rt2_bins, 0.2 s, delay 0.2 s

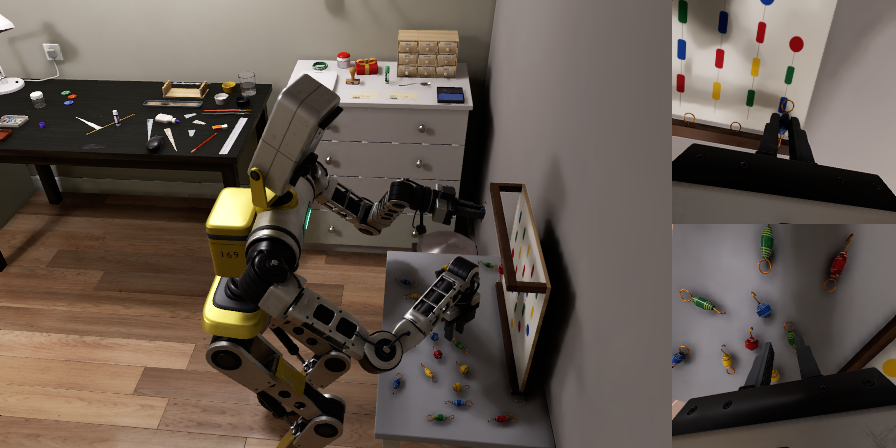R 491 -73 56, -1 0 -100, 72 69 0, 30. L 541 117 304, 98 -1 -21, 1 100 0, 14. Base. Camera 333 -1134 1205, -10 79 -61, 99 11 -3

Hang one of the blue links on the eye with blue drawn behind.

0 129 128 128 128 128 128 185 128 128 128 128 128 128 233 128 128 128
